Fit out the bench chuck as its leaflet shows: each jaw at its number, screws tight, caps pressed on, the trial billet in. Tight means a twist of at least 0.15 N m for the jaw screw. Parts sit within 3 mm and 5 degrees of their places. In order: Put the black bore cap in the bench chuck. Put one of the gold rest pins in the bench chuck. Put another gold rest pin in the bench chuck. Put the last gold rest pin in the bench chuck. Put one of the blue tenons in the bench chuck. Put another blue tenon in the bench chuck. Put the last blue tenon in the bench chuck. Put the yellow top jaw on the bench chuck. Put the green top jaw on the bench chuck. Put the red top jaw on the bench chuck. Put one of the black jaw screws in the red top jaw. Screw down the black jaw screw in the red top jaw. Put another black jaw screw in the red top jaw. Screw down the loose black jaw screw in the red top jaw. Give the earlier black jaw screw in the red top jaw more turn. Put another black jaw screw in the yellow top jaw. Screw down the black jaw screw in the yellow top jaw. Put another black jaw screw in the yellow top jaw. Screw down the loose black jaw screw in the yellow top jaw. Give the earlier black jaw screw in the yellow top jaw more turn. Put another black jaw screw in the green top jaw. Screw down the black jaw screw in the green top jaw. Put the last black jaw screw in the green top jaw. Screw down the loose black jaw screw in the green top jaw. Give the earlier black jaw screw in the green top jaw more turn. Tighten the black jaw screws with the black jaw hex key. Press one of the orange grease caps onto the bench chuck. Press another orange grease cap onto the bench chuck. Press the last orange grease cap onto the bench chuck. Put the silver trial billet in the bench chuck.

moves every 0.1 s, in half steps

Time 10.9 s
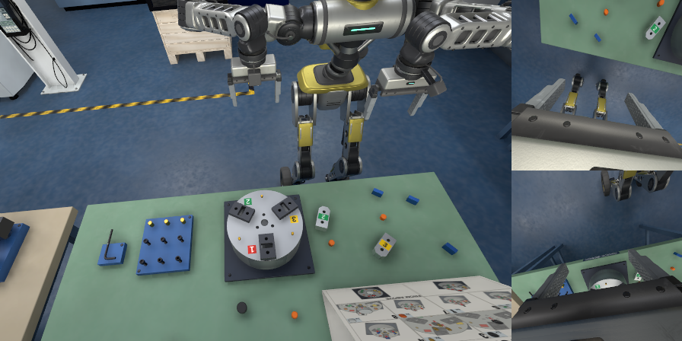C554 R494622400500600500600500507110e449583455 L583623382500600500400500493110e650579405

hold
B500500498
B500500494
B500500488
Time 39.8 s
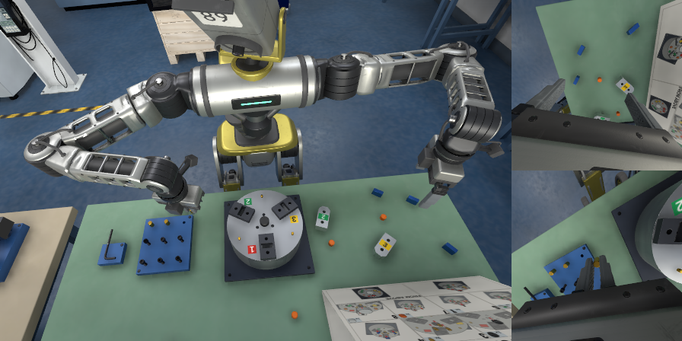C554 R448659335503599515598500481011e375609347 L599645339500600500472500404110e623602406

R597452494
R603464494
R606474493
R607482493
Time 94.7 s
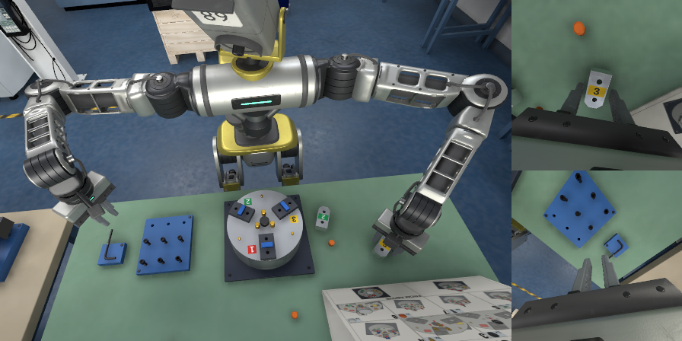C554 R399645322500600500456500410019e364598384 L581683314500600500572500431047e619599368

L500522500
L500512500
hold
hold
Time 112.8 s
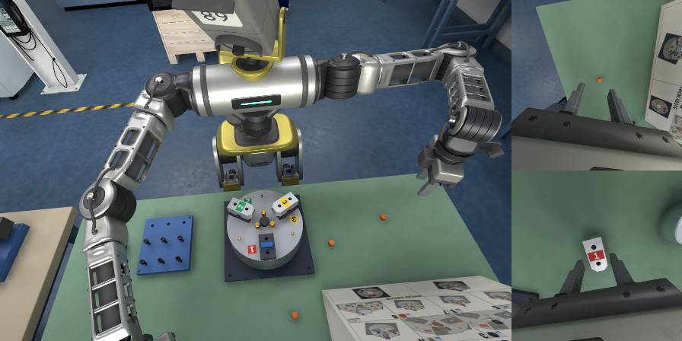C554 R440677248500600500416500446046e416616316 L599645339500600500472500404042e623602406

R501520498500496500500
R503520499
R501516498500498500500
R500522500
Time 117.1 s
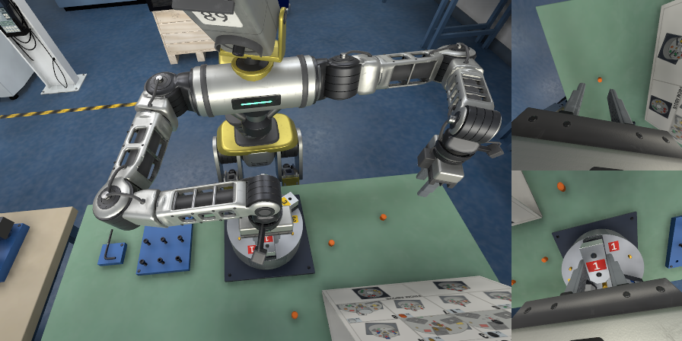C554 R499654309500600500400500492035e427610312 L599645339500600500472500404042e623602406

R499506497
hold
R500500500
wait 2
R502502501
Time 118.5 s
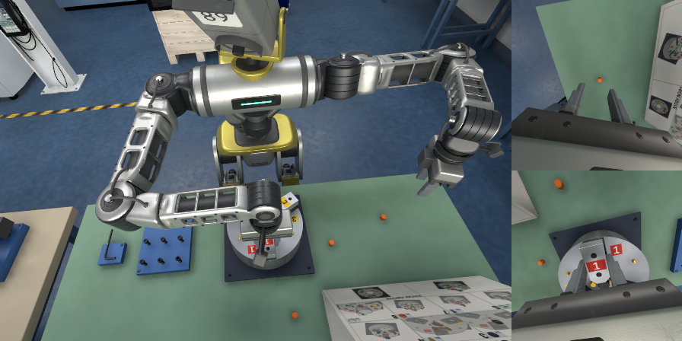C554 R499659309500600499400500492035e427613313 L599645339500600500472500404042e623602406

hold
hold
R500502500500500500510
R500502500500500500507
hold
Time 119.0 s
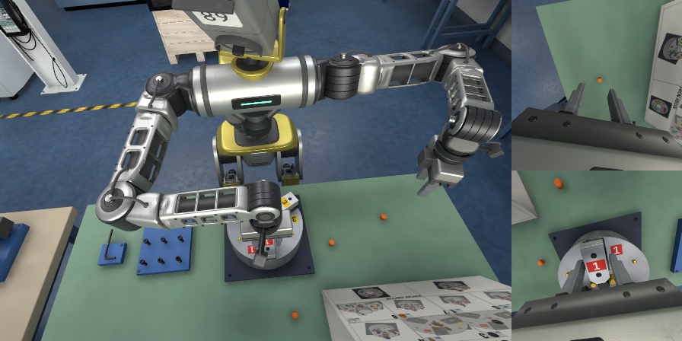C554 R499659309500600500400500492043e427613313 L599645339500600500472500404042e623602406

hold
hold
hold
R500488500
R500478500
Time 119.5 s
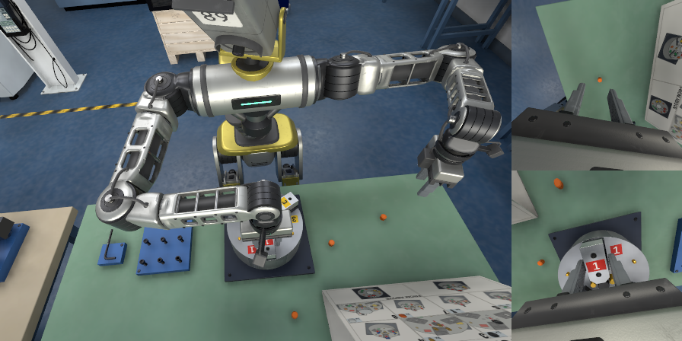C554 R499658309500600500400500492042e427613313 L599645339500600500472500404042e623602406

R500472500
R496470501500496500500
R471470505500476500500
R442478510500454500483e440476510
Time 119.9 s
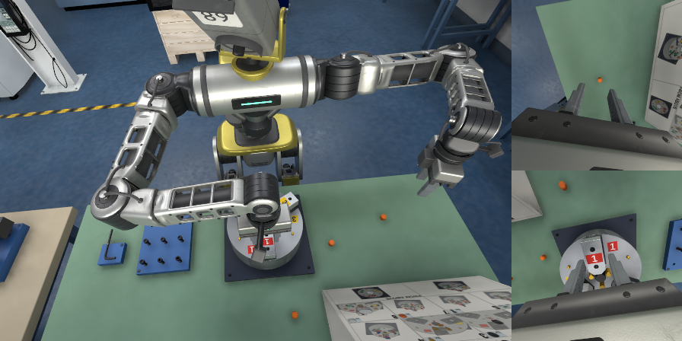C554 R496652309500600499401500484042e425609313 L599645339500600500472500404042e623602406

R417494515500436500500
R408508518500424500500
R403518519501420503500
R403524519501420503500
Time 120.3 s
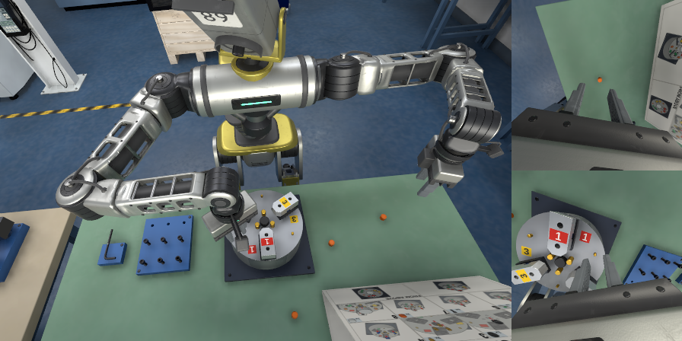C554 R477653313501600499423500437025e406608319 L599645339500600500472500404042e623603406

R403528519502420501500
R403530519502420501500
R403532519501420503500
R405534519500422500500
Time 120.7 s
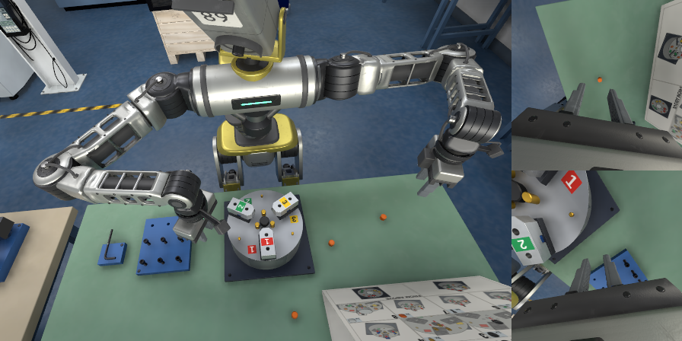C554 R456659317500600500471500404025e386610333 L599645339500600500472500404042e623603406

R408534518500424500500
R415536516499428502500
R430534513501440503500
R446532510502456501500
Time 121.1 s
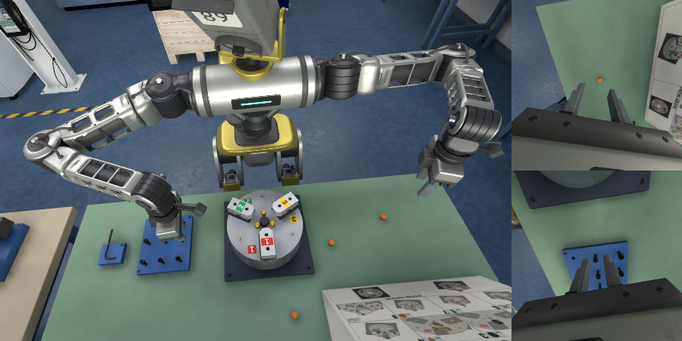C554 R439667320500600500522500402025e373609350 L598645339500600500472500404042e623603406

R471530505500476500500
R491526503
R500516500
R501506498500500500500
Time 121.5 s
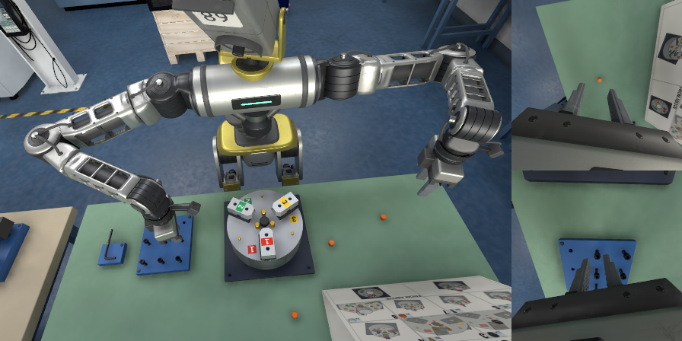C554 R435672321500600500532500405025e371609354 L599645339500600500472500404042e623603406

hold
hold
R500510500
R501520498
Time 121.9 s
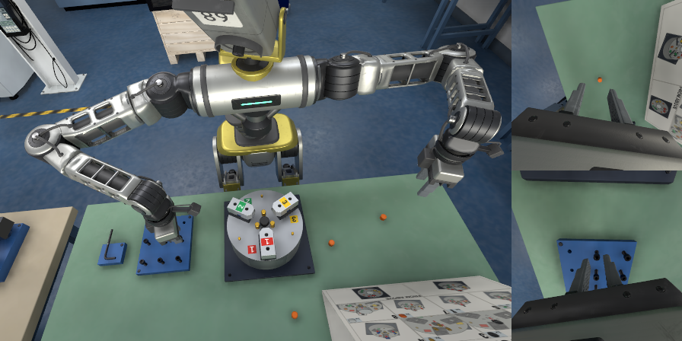C554 R435674321500600500532500405025e371610354 L599645339500600500472500404042e623603406

R501522498
R502518501
R502514501
R500510500
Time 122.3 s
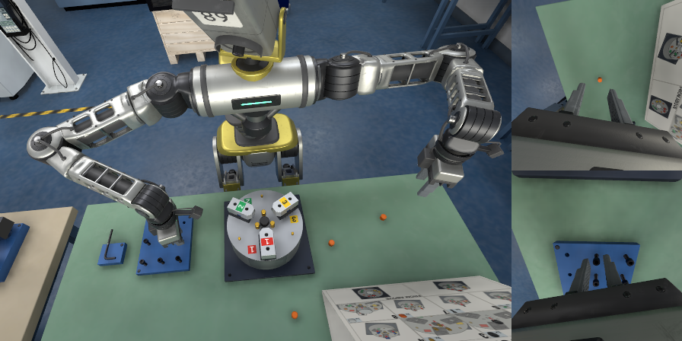C554 R435677321500600500532500405025e372611354 L599645339500600500472500404042e623603406

hold
hold
R500500500500500500475
hold
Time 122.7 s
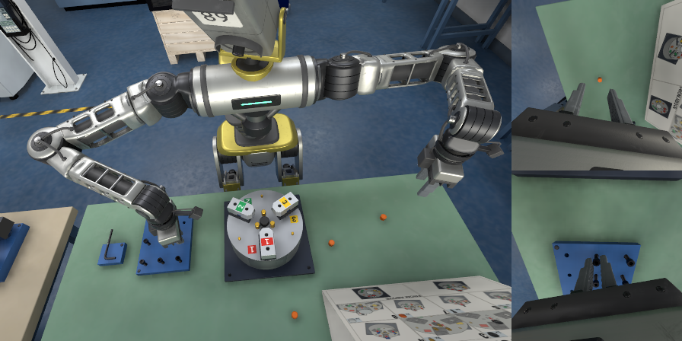C554 R435678321500600500532500405012e372611354 L599645339500600500472500404042e623603406

hold
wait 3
R500490500
R500480500e498486499
R500470500
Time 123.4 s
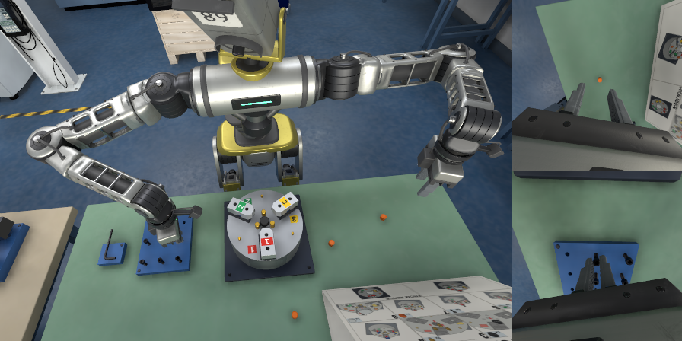C554 R435675321500600500532500405012e372610354 L599645339500600500472500404042e623602406

R504464499500496500500
R524456497500474500500
R546450494500450500500
R559450492502434501500
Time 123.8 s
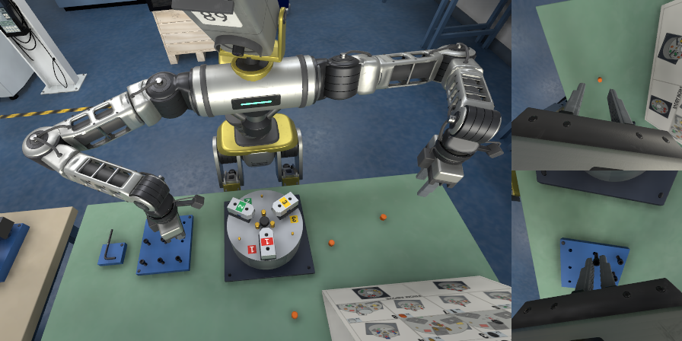C554 R440666320500600500549500413012e374608349 L598645339500600500472500404042e623602406

R566452490502426501500
R568456491500424500500
R568458491500424500500
R568462491500426500500e556484438
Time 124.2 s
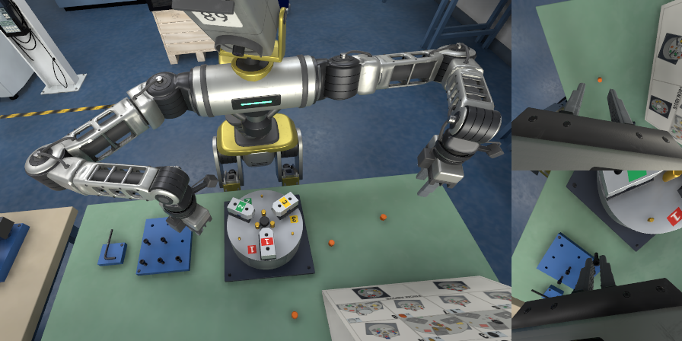C554 R454656318500600500588500453012e384607334 L599645339500600500472500404042e623602406

R568464491500424500500
R568468491500424500500
R568470491501424498500
R568472491501424498500
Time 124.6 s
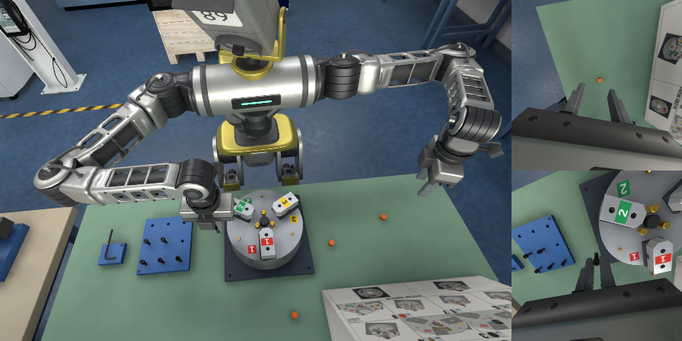C554 R469649316500600500600500507012e398604323 L599645339500600500472500404042e623602406

R568474491500424500500
R568474491500426500500
R568476491500426500500
R568480493500424500500
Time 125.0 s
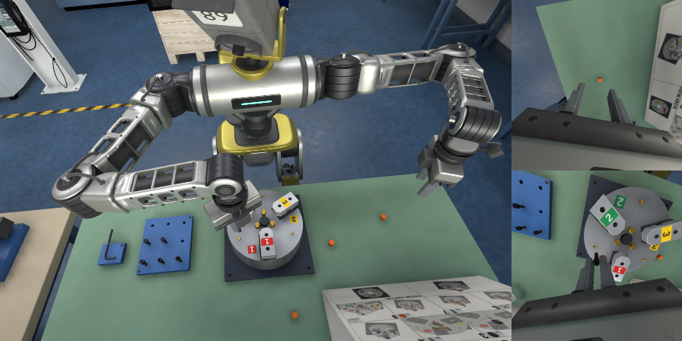C554 R484644314499600501581500559012e413602315 L599645339500600500472500404042e623602406

R566482492500424500500
R562490491501430498500
R553498492499440497500
R530510497498464499500
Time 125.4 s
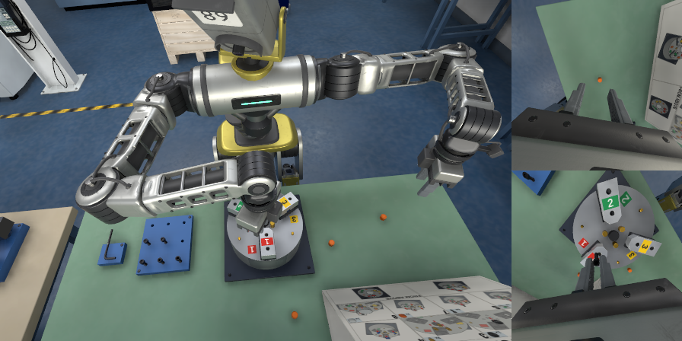C554 R497641313500600500541500591012e426601312 L599645339500600500472500404042e623602406

R511518499
R500516500
R498508499
hold
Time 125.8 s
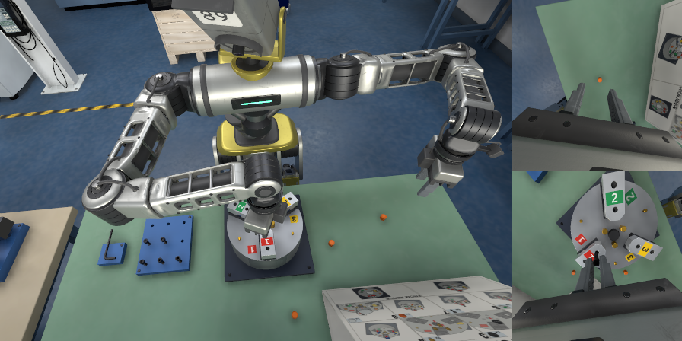C554 R498644313500600500536500593012e427602312 L598645339500600500472500404042e623602406

hold
R500502500503500497500
R500506500506500496500
R500508500
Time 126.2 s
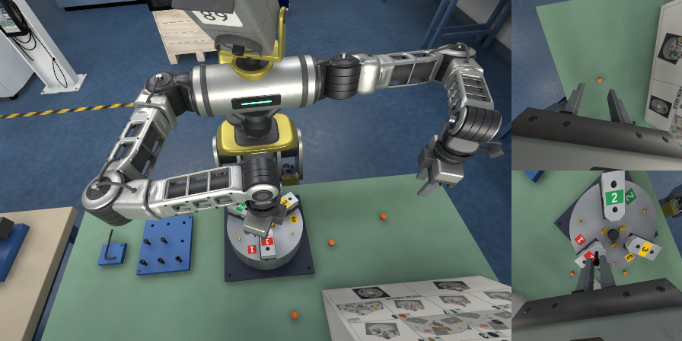C554 R498645313501600502536497593012e426603312 L598645339500600500472500404042e623602406

R500508500
R500510500
R500514500
R500520500
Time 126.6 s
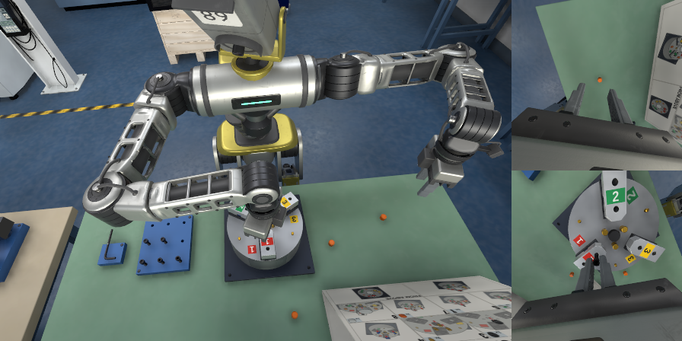C554 R498648313502600502536497593012e426604312 L599645339500600500472500404042e623602406

R500524500
R500522500
R500518500
R500514500
